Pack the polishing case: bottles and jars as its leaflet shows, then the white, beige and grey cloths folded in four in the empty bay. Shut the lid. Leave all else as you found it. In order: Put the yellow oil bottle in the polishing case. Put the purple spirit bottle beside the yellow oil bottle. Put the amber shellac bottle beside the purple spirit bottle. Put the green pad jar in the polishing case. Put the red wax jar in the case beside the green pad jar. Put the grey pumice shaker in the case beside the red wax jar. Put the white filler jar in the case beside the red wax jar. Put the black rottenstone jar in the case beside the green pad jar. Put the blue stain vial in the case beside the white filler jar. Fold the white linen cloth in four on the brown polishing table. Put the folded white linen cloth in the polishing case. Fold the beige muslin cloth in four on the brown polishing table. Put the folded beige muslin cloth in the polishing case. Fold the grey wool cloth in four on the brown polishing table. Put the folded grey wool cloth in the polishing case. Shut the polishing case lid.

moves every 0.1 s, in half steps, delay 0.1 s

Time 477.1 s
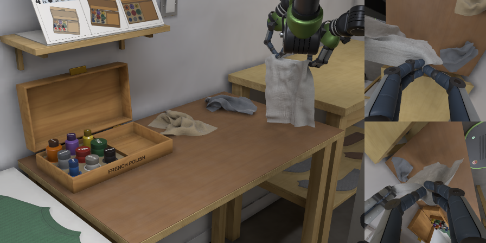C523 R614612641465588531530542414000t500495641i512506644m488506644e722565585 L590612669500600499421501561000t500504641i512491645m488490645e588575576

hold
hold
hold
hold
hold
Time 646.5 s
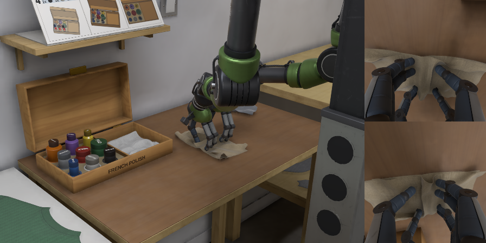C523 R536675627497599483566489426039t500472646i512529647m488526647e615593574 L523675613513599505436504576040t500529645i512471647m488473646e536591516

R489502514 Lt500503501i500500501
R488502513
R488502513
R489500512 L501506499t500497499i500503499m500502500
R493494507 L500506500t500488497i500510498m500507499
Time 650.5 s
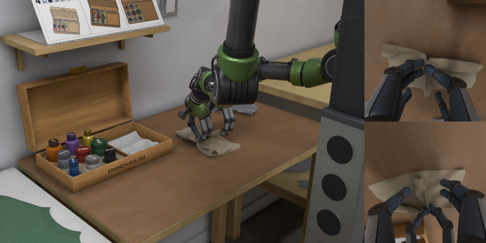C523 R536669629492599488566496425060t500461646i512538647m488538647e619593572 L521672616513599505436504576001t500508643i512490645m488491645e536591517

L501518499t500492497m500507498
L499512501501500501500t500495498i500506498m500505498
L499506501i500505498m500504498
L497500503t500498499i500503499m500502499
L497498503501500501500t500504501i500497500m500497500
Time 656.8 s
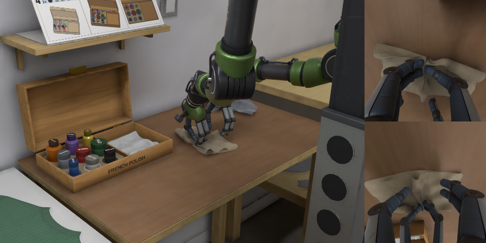C523 R536669629492599488566496425060t500461646i512538647m488538647e619593572 L518676618513599505435505576000t500508642i512490644m488491644e534590522

hold
Lm500517492
Li500519491
L501500499t500479488
hold
L501498499
L503490497
L504480496
R501494501 L503472494
R503490503 L504470493
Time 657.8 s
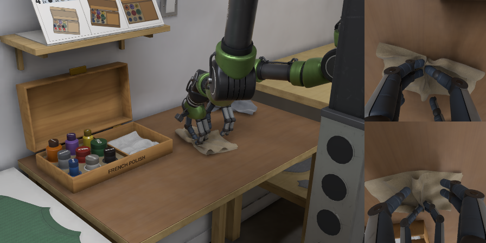C523 R536669629492599488566496425060t500461646i512538647m488538647e619593572 L518674618513599505435505576000t500508642i512491645m488491644e535590521

R503486506 L504468493
R504486507 L504466496
R504484507 L504466496
R506484508 L504468496
R506484508 L504468493
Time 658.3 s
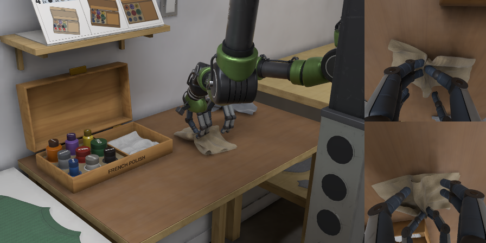C523 R536667630492599488566496425060t500461646i512538647m488538647e619593572 L519668617513599505435505576000t500508642i512491645m488491644e535591518

R506486508 L504468493
R504486507 L504470496
R503486506 L504474496
R503490503 L503482497
hold
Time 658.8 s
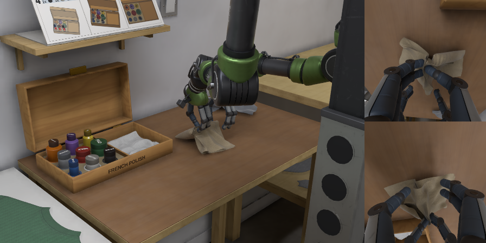C523 R537664632492599488566496425060t500461646i512538647m488538647e619593572 L520662617513599505435505576000t500508642i512491645m488491644e536591516

hold
hold
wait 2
R498486496 L500490494501500501500
R498476493503500500500 L500480492
R498466490504500501500 L502470489503498503500
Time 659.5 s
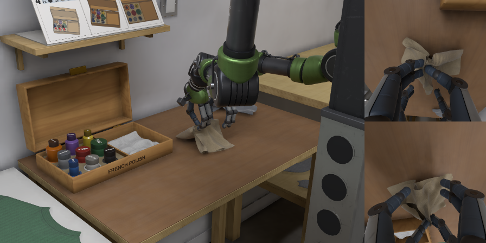C523 R537663633492599488566496425060t500461646i512538647m488538647e619593572 L520660616512599505435504576000t500508642i512491645m488491644e536591515

R500462489504500504500 L502466489506498503500
R500460486504500504500 L501466487504498504500
R500460486 L501468484504498504500
R498460482503500503500 L499468483
R498462482 L501468482
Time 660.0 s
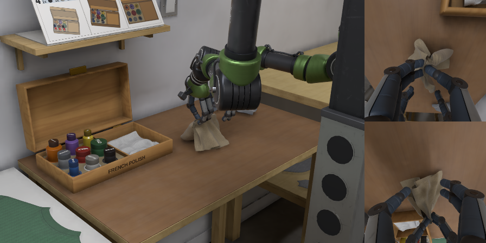C523 R537655630490599491566499425060t500461646i512538647m488538647e622593569 L520653614510599508434501575000t500508642i512491645m488491644e536592511

R499464477 L499468480
R498466476 L501468479
R498466473 L499470477
R498466473 L501472476
R499470475 L499474477
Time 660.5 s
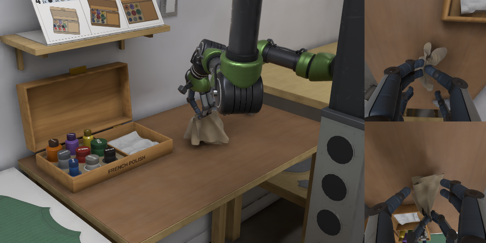C523 R536647626490599492566500425060t500461646i512538647m488538647e624593568 L520647610510599508434500575000t500508642i512491645m488491644e537593507

R501474479 L501476482
R501482484 L501484487
L501492493
hold
hold
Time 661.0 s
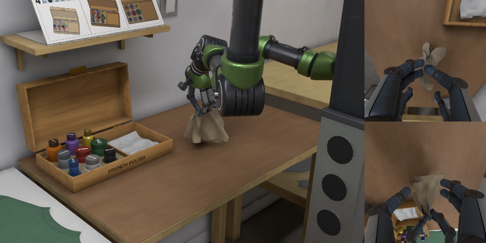C523 R536643623490599491566500425060t500461646i512538647m488538647e625593567 L520644607510599508434500575000t500508642i512491645m488491644e537593504

hold
hold
R500498500
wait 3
R508502500t500499500i500501500m500501500 L506504497496502496500
R514506500t500497500i500503500m500503500 L513512495491502492500
R520508499 L518518495488502489500
R521510501t500497500i500503500m500503500 L521522495487502488500
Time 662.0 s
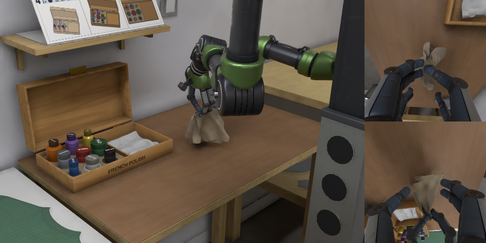C523 R537644623490599491566500425062t500460646i512539647m488539647e626593566 L520644607512599506435503576000t500508642i512491645m488491644e537593505

R521512501 L521522495488502489500
R518514501t500497500i500503500m500503500 L520522494491502492500
R516514501 L518524492
R510514501t500496500i500504500m500504500 L517526494
R507518504 L511526500
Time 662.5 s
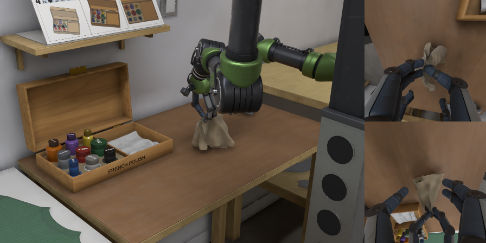C523 R541646624490599491566500425069t500456646i512543647m488542647e628593565 L525649606519598498436513576000t500508642i512491645m488491644e537593508

R503520506t500497500i500504500m500504500 L506526505
R499520510 L499524516500500500500
R495520511t500497500i500503500m500503500 L494522519
R495520511 L492522520501500501500
R495522511t500496500i500503500m500504500 L492522517504498504500
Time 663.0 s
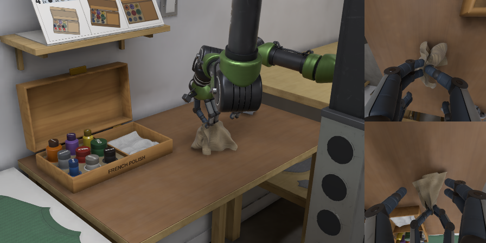C523 R541651625490599491566500425078t500452646i512547647m488547647e627593565 L525655608519598498436514576000t500508642i512491645m488491644e537592510

R495524509i500503500 L492524514509498508500
R496524507t500496500i500504500m500504500 L495524511513498512500
R495522506 L495526509515498514500
R496520504 L497522506514498511500
R497514503 L497516503512498508500
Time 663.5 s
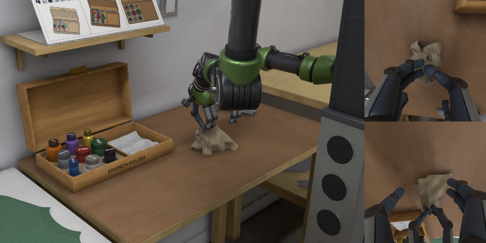C523 R540656628490599491566500425087t500447646i512551647m488552647e625593566 L524660611513599504435506576000t500508642i512491645m488491644e537592511

hold
hold
hold
hold
R499498499i500499500 L505496494499502499500
R497496500499500499500t500507500i500494500m500495500 L511496488
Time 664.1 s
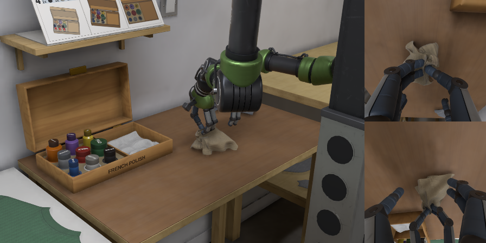C523 R539658628490599491566500425088t500447646i512552647m488552647e625593567 L523662612510599509434500575000t500508642i512491645m488491644e537593509

R494496500t500502500i500497500m500498500 L515494484
R494496500499502499500t500507500i500495500m500493500 L515494481499502499500
R494496500499502499500t500504500i500495500m500496500 L515494481
R494496500t500507500i500491500m500493500 L515496481499502499500
R494496500499502499500t500504500i500495500m500491500 L516496480
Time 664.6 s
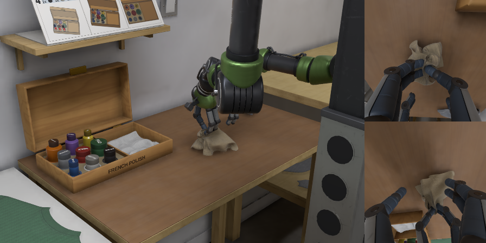C523 R538657628491599490565499424076t500453646i512546647m488546647e623593568 L526661609511599508435501576000t500508642i512491645m488491644e537593506

R494498500t500507500i500492500 L518496481499502499500
R493498499t500504500i500495500 L519498480
R494500497t500508500i500492500m500495500 L519502477
R493502496t500505500i500495500m500495500 L520504475
R493504496t500508500i500492500m500491500 L520504475
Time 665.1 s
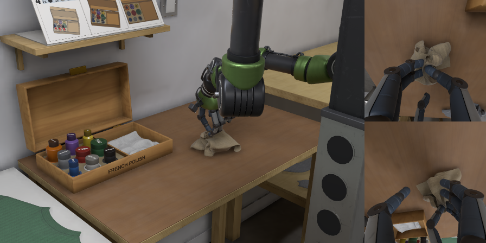C523 R537657629491599490565498424059t500461646i512536647m488537647e622593569 L529661605511599507436502577000t500508642i512491645m488491644e538593503

R493504496i500495500m500494500 L520504475
R494504497t500506500i500495500m500494500 L519506474
R494502497t500506500i500495500m500494500 L519504477
R494502497t500506500i500495500m500494500 L516504480
Rt500505500i500495500m500495500 L512502484
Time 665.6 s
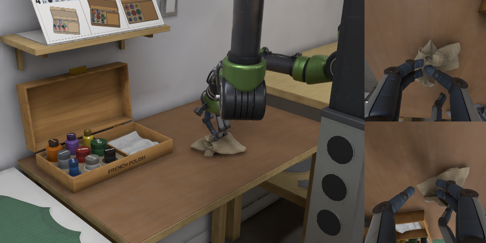C523 R535658628491599490565498424040t500471646i512528647m488528647e621593570 L533662601511599507436502577000t500508642i512491645m488491644e538593498

Rt500508497i500494498m500493498
Rt500502500i500498500m500498500
hold
Rt500498501
Rm500501500
R498506493494498497500t500503499i500499499m500498499
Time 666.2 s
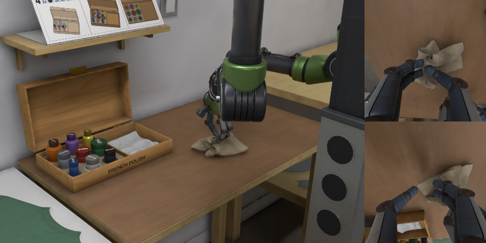C523 R535658628491599490565498424030t500476646i512523647m488523647e621593570 L535663599511599507436502577000t500508642i512491645m488491644e538593496

R492520482484496493500t500507498i500495499m500494498
R488534472473494491500t500505500i500495500m500495500
R486540468467494488500
R488542466466494487500t500503501i500496501m500497501
R492544465467494488500t500501500i500499500m500499500
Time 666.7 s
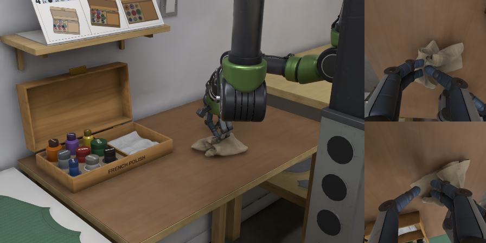C523 R533664624497597475566483427019t500482645i512519646m488518647e616593573 L535663599511599507436502577000t500508642i512491645m488491644e538593496

R497546465473494491500t500509497i500493498m500493498
R502546469480496492500t500502500i500497500m500497500
R504540479489498495500t500505498i500495499m500495499
R504532487t500498502i500500501m500501501
R501522499t500498501 L499500501
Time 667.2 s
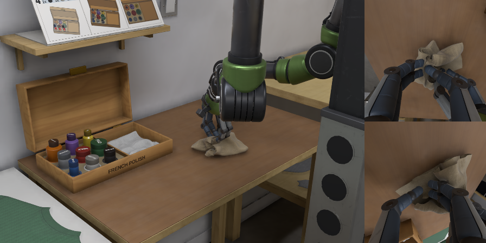C523 R533673617504591459567467433008t500488644i512513646m488513646e609592579 L535663599511599507436502577000t500508642i512491645m488491644e538593496

R499512510 L495500506
R496504521504500501500 L490502513
R497502527 L488502516
R494502530506502500500t500496501 L486502517
R492502531506502500500t500496502 L484502517
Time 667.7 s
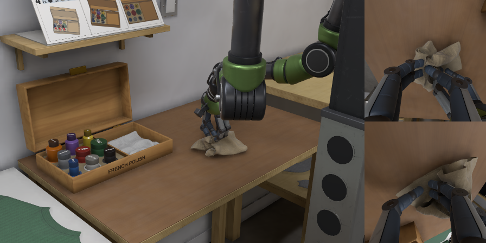C523 R532675621504592460567468433009t500488644i512514647m488514647e607591581 L533663601512599507436502577000t500508642i512491645m488491644e538593498

R491500533507502501500t500495502 L484504517
R491500533t500494502 L484504520
R490500531504500501500 L484504520
R490502531504500501500t500493503 L482506522
R490502529504500501500 L479504522
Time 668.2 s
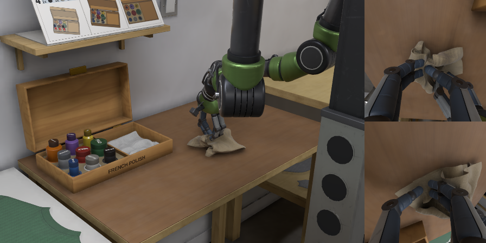C523 R530675627503593463567471431010t500487645i512514647m488514647e603590584 L529664605512599506436503577000t500508642i512491645m488491644e538593503

R490502529504502501500t500493503 L481504523
R488502530504502501500t500492503 L482506522
R490504531506502500500t500492502 L482506522
R490504531506500500500t500491502 L481506520
R488504530506500500500 L481506520
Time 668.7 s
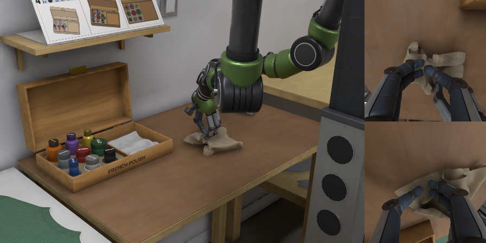C523 R527675634502594466566473430010t500487645i512514647m488514647e600589588 L525666610512599506436502577000t500508642i512491645m488491644e537593508

R488504530504500501500t500491503 L481506523
R487504529504502501500t500491503 L482506522
R487504529506502500500 L481506523
R487504529507502501500t500491503 L482508522
R487504529 L482510522
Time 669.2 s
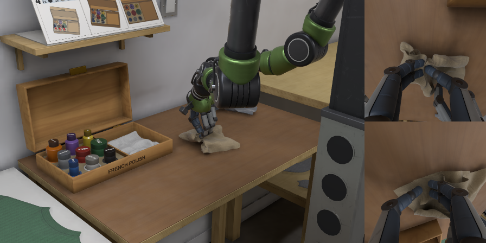C523 R524675640501595469566476429011t500486645i512514647m488514647e596587592 L521667615512599506436502577000t500508642i512491645m488491644e536592514

R488504527507500501500t500491503 L481510520
R485504527 L481510520
R485504527506502500500 L479510522
R485504527506502500500 L481510523
R485506527506502500500 L482510522
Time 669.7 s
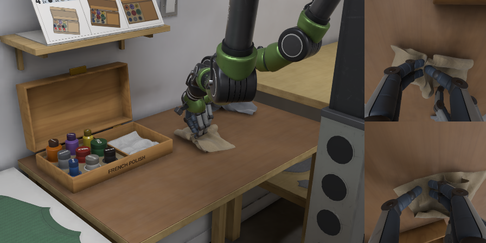C523 R521675647500596473565480427012t500485646i512514647m488514647e592584595 L517670619512599506436502577000t500508642i512491645m488491644e535591520

R487506526506500500500 L482510522
R488506524504500501500 L484510517
R492506517504500501500 L486506515
R496506510 L492504509
hold
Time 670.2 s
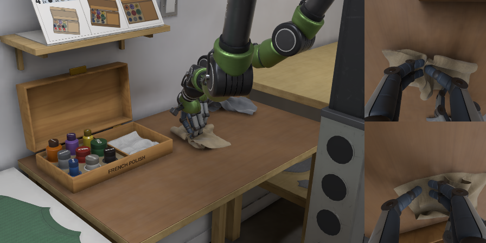C523 R518675652499597477565483426012t500485646i512514647m488514647e588581599 L514672624512599507436502577000t500508642i512491645m488491644e533589525

hold
hold
L501506499
L501512499
Rt500492502 L501518499499500499500
L500518500t500480489i500518492
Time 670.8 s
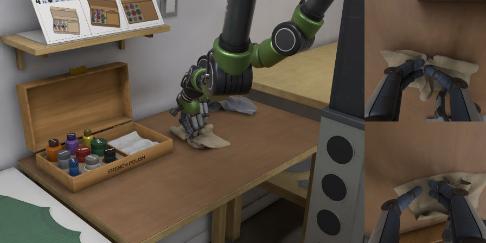C523 R517675652499597477565483426012t500485646i512514647m488514647e588581600 L513673624511599507436502577000t500508642i512491645m488491644e533588526

L499514501t500481490i500517492m500515493
L497508503t500482491i500516493
Lt500487494i500512495m500510495
L496502504t500500501i500501499m500500499
L496502504t500508503i500494501m500493502
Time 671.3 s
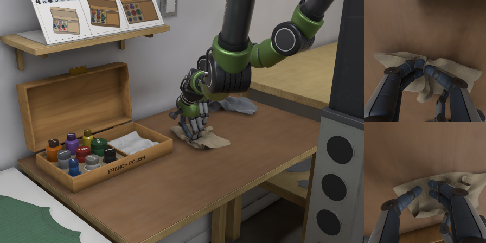C523 R517675652499597477565483426012t500485645i512514647m488514647e588581600 L513675624512599506436503577000t500508642i512491645m488491644e532588529

L496502504t500511503i500491501m500491502
L497500503t500513503i500490502m500490502
L497500503t500507501i500492502m500494501
Rt500493502 L497500503t500505500i500490501m500495500
L497502503t500503500i500490501m500496500
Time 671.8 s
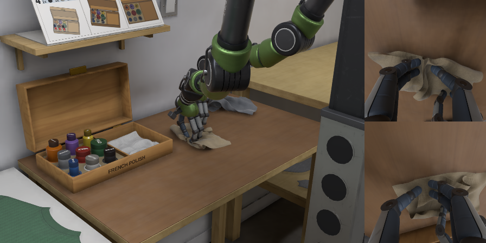C523 R517675652499597477565483426013t500484645i512514647m488514647e588581600 L512675626512599506436503577022t500521646i512483646m488481647e532587530

L497502503t500505500i500488501m500495500
L496502504i500490501m500496500
Lt500506500i500489500m500495500
L496502504t500506500i500490500m500495500
Lt500508500i500490500m500494500
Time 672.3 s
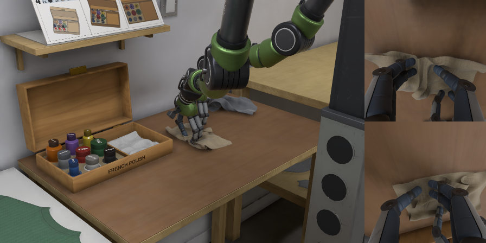C523 R517675652499597477565483426013t500484645i512514647m488514647e588581600 L511675627512599506436503577036t500526645i512471646m488475647e531587531

L496500504t500508500i500492500m500495500
Rt500494502 L494500503t500508500m500496500
L496496504
L497478503t500501500i500497500m500501500
L503454500t500491499i500506500m500507499
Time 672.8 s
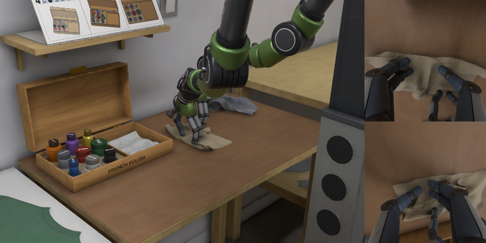C523 R517675652499597477565483426013t500484645i512514647m488514647e588581600 L510676627512599506436503577054t500536645i512461646m488468647e531586533

R503504497 L519442488500500497500t500479495i500515498m500515496
Rt500494503 L535442478t500471491i500524496m500521494
L533460479t500504502i500503501m500495502
L521478487i500496502m500488503
Lm500487503
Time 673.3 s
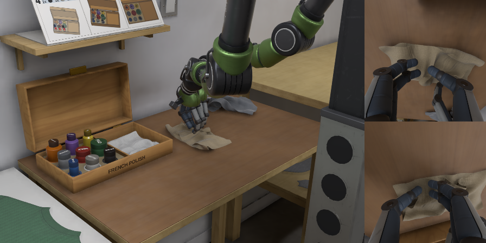C523 R517675652499597477565483426012t500485646i512514647m488514647e588581600 L514666625513599506436504577017t500514641i512478644m488484643e533589526

hold
Rt500494501 Lt500502500
hold
L514496491500500497500t500497499i500501500m500501500
L540494478501500496500t500489498i500507499m500507499
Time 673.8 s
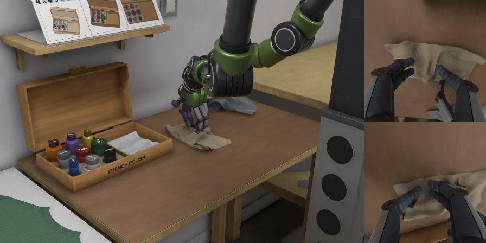C523 R517675652499597477565483426012t500485646i512514647m488514647e588581600 L515665625513599506436504577043t500531646i512470646m488471646e533589525

L564496470501500493500t500495500i500505500m500504500
L578504472t500496500i500504500m500504500
L579514483t500497501i500504501m500504501
L576526492i500504500
Rt500495502 L564538499t500496500i500505500m500505500
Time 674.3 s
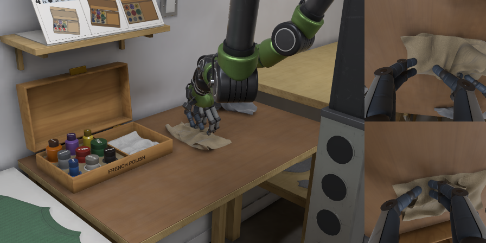C523 R517675652499597477565483426013t500484646i512514647m488514647e588581600 L527665620516598506436506577030t500523645i512476646m488476646e536591519

L544548503i500502499m500502499
L524548503t500490497i500508498m500508498
L509542503t500498500i500502500m500502500
R500504500 L501530501t500493498i500506499m500506499
R497504506500502500500 Lt500504501i500499501m500499501
